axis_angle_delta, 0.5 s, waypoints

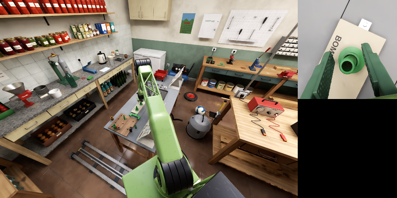R 973 -253 62, 47 -13 -87, -26 -96 0, 44. Base. Camera 14 153 1041, 65 -36 -67, -49 -87 0

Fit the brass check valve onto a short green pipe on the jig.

position: -2.3 4.2 4.6; rotation: 0.38 0.56 0.74 0.7; gripper: 6.6
base: 0.0 0.0 0.0
